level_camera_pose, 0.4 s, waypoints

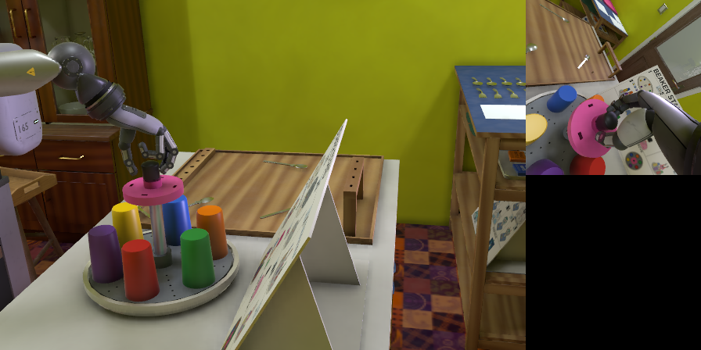R -203 331 899, -2 100 0, 98 1 22, 35, tips 12 15 105, 20 63 105, 5 63 105, -9 34 55. Base. Camera 1336, -2 37 93, 100 4 0
R449583475498600500598501522035t500500500i500500500m500500500r500500500 B500500500

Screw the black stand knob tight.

R450583475500600499540501592034t500499500i500499500m500499500
